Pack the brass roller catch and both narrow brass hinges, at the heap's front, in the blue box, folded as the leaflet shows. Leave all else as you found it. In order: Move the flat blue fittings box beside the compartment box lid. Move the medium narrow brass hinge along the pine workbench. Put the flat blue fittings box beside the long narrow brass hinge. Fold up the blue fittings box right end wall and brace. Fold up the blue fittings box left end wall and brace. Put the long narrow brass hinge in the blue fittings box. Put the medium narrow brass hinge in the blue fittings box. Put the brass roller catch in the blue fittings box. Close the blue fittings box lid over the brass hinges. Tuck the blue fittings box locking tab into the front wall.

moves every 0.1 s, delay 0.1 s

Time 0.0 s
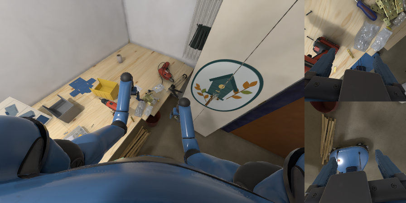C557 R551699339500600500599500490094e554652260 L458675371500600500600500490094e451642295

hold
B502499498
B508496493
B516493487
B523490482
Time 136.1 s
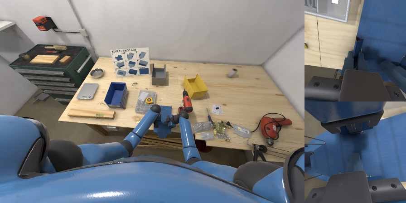C557 R524718331448585506510500599000e555654250 L506716336500600500599500490013e461651270

hold
hold
L502501501500500500521
hold
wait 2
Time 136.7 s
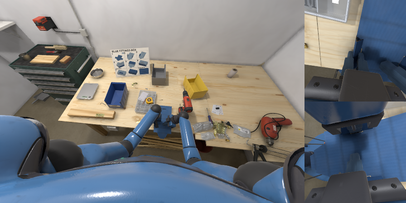C557 R525717332448585506510500599000e555654250 L506716336499600500599501490013e462651270

hold
hold
R501498499500501500500 L500493500
R502487499499502499500 L499482500
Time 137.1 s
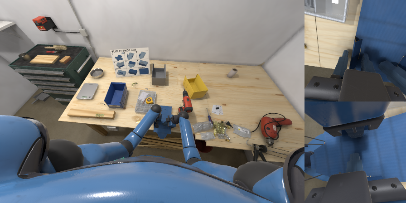C557 R524717331448585506510500599000e555654249 L506716336500600500599500490034e462651270

R506476498499505499500 L496476500500502500500
R514474495500511498500 L492476500500506500500
R520478493499515497500 L488482499501510499500
R522482494499517497500 L484490499501514499500
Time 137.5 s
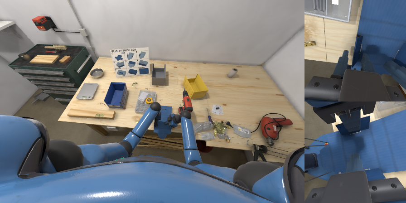C557 R528709330450586510519500598000e555654244 L504707336500600500599500485034e460651268

R520487496499517497534 L481496499501517500500
R519491497498517498500 L481498500501518500500
R519494497498517498500 L482499500501518500500
R519497498498517497500 L482499501501517500500
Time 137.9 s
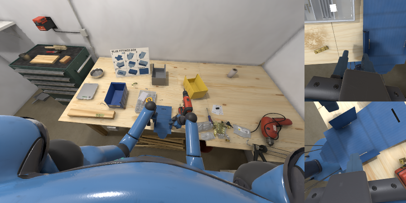C557 R537703328458588520544501590000e554654237 L497704336501600502592499462034e456652265

R517498497498517498500 L482499500501517499500
R517498497498517498500 L483499500502517499500
R517498497497517497500 L483500501502517500500
R517498498497517497500 L484501502501518500500
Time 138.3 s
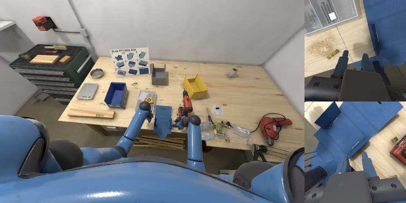C557 R545702327467590527566502575034e554654232 L489703336504600503579499439034e453653262

R517499498498517498500 L485501502501518499500
R517500498498517498500 L485501502501517499500
R517500498498517498500 L486501502501517499500
R517499499498517498500 L486501503501517499500
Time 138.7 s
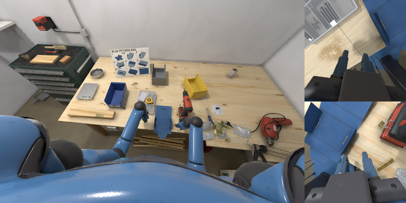C557 R553701326478592531584502555034e553654229 L482704337506600504559500420034e451654260

R516500500498517499500 L486502503501518499500
R515501500498517499500 L486502503500518499500
R515502501497517499500 L487502503500516499500
R515502502497517499500 L489501503501513499500
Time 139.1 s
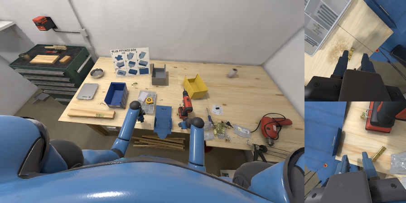C557 R560701326488594533595501531034e553654228 L476705338509600502535499406034e450654260

R515502502498517499500 L493501502501509500500
R515502502498517500500 L497500500
R514502502498517500500
R513503502498517500500
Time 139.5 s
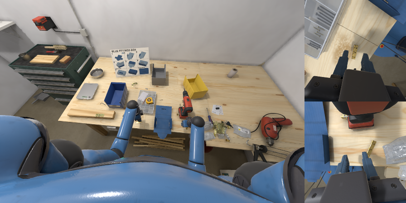C557 R567702326497595531600502505034e553654230 L472705339510600502522500402034e450654260

R513503503498517500500
R514503504498517500500
R514503503498517500500
R513503502497517500500
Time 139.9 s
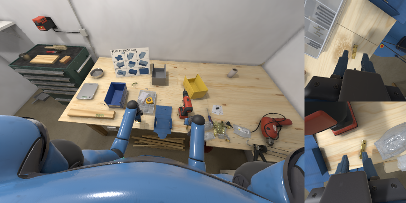C557 R573704328505596528598502478034e554654234 L472705338510600502522500402034e450654259

R512502503498516500500 L500500500
R510503502498514500500
R507502501499509500500
hold
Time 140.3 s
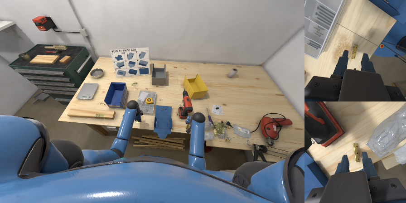C557 R578705329510597522589501455034e554654238 L472705339509600502522500402034e449654259

hold
R500499500
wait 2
R500509500 L500509500
R499518501 L500519499
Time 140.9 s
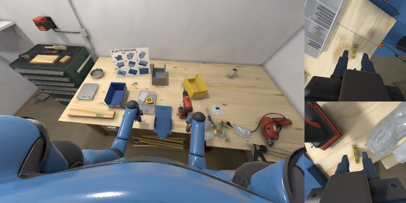C557 R579705329511597522588501453034e555654239 L472705339509600502522500402034e450654260

R499522501 L499523498
R500521502 L499522499
R501517502 L500517499
R501513502 L500512499
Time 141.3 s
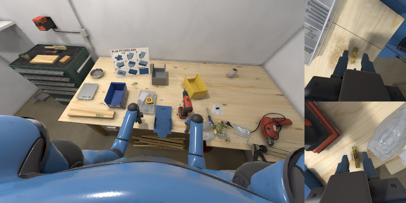C557 R579714330511597522588500453034e555654239 L472715338509600502522500402034e449654259

R501510502 L501511500
R501509502 L501509500
L500505500
R500503501500500500495 L500503500500500500495
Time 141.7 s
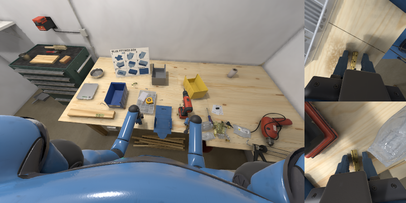C557 R579719331511597522588500453034e555654240 L472719338509600502522500402034e449654259

hold
L500503500500500500495
hold
hold
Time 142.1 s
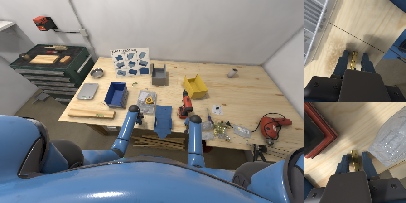C557 R579719331512597522588500453034e555654241 L472719339509600502522500402034e450654260

R500503501500500500495 L500503501500500500495
hold
R500503501500500500495 L500503501500500500495
hold
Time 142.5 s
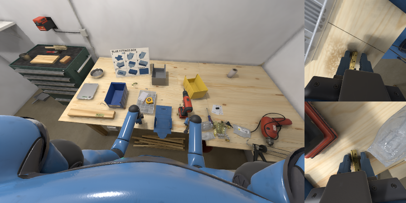C557 R579719331512597522588500453027e555654241 L472719339509600502522500402026e450654260

R500503501500500500495 L500503501500500500495
hold
R500503501500500500495 L500503501500500500495
hold
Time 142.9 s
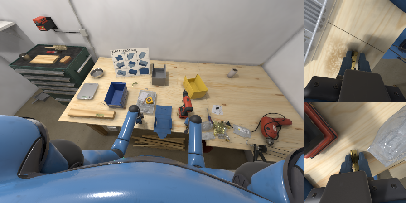C557 R580719331512597522588500453019e555654241 L472719339509600502522500402019e450654260

R500503501500500500495 L500503501500500499495
hold
R500503501500500500495 L500503501500501500496
hold
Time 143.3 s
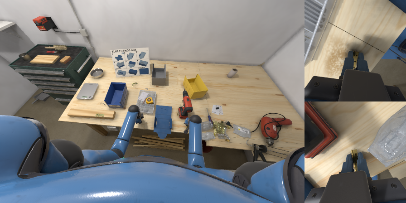C557 R579719331512597522588500453014e555654241 L472719339510600502522500403012e450654260

L500503501500500500500
hold
hold
R500490501 L500492501
R499477501500499500500 L500480501
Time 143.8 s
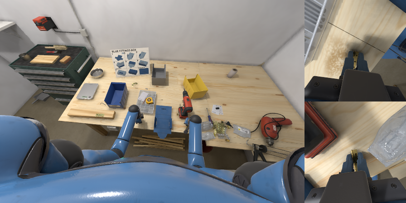C557 R579719331512597521588500452014e555654241 L472719338509600502522500402012e450654260

R495472500500494500500 L504473500500502499500
R491474498500489500500 L509472498500505498500
R488481497500485500500 L518475496500509497500
R486489497500483500500 L526481495500512496500
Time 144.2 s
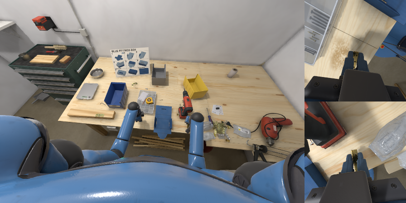C557 R577707330509597523593500463014e555654239 L475707338512599502516500401012e450654259

R485494498500483500500 L530485496500514496500
R485495499500483500500 L531487496500514496500
R485495498500482500500 L526489495500512496500
R485495497500482501500 L519492496500509496500
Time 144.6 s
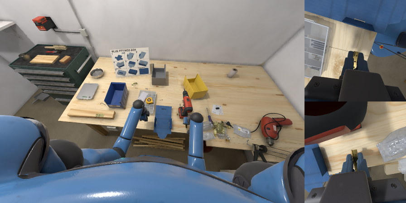C557 R570704329503597525599500489014e554654236 L488701335517599499496500400012e451653261

R485495497500483500500 L510495498500505498500
R484495497500483500500
R484496498500482500500
R484497499500482500500
